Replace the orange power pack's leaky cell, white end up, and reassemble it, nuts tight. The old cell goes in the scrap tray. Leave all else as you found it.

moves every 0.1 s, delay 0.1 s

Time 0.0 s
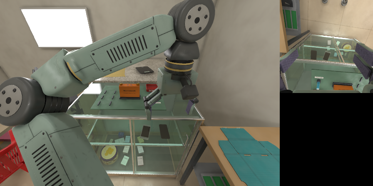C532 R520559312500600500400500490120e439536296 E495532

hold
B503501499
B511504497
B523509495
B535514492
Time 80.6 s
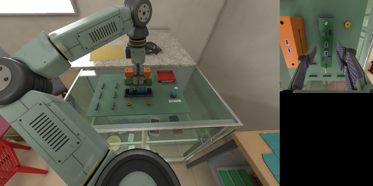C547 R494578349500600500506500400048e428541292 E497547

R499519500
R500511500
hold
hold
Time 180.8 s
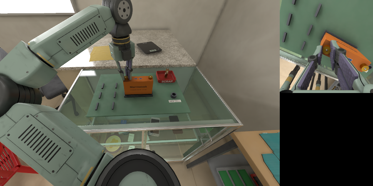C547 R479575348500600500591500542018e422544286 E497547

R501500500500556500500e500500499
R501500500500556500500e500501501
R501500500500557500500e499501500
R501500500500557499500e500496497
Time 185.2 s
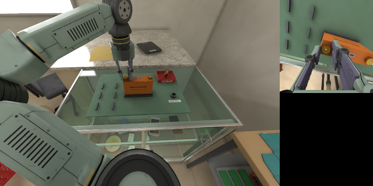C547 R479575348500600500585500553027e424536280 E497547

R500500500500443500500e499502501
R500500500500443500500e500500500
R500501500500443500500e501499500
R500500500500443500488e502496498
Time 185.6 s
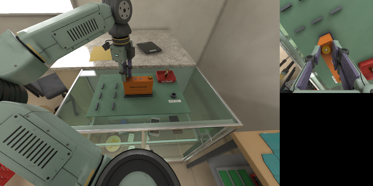C547 R479575348500600500528500596027e424536280 E497547

R500500500500442500500e501496498
R500500500500451500500
R500500500500489500500e500502502
R500500500500531500500
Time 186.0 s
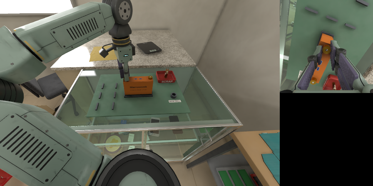C547 R479575348500600500457500590018e424534279 E497547

R500500501500553500500
R500500500500557500500e496519512
R500500500500557500500
R500500500500558500500e497516510
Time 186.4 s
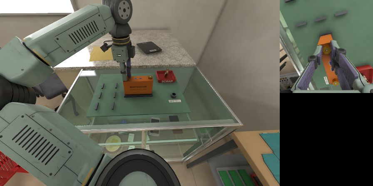C547 R479575348500600500529500596018e422541283 E497547

R501500500500558500500e499504503
R501500500500556500500e500500500
R501500500500557500500e500500500
R501500500500556500500e500500500
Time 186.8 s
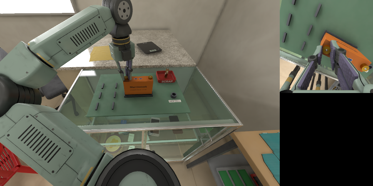C547 R479575348500600500590500543018e422544285 E497547

R501500500500557500500e500502501
R501500500500557500500e500500500
R501500500499557500500e501495498
R501500500499557500500e500499500
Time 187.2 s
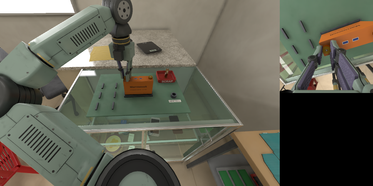C547 R479575348500600500593500463018e422545286 E497547

R501500500500558500500e500499499
R501500500500557499500e499502500
R500500499500558499500e499501499
R500500500500557500500e500499499
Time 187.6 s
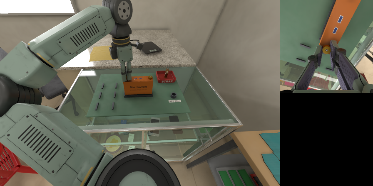C547 R479575348500600500534500406018e422545285 E497547

R500500500500557500500e500502502
R500500500500556500500e501500501
R500500500500556500500e500501501
R500500500500558500500e500500500
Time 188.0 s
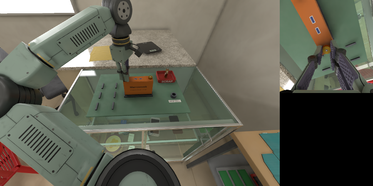C547 R479575348500600500454500411018e422545286 E497547

R500500500500558500500e501496498
R500500500500557500500e501498499
R500500500500556500500e500500500
R500500500500557500500
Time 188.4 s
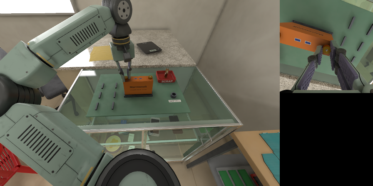C547 R479575348500600500403500474018e422544285 E497547

R500500500501557500500e499505503
R500500500501553500500e499504502
R500500500500533500500
R500500500500513500500
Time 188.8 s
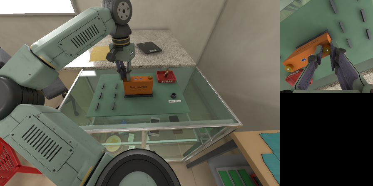C547 R479575348500600500414500552018e421548287 E497547

hold
hold
R500500500500478500509
R500500500500457500500
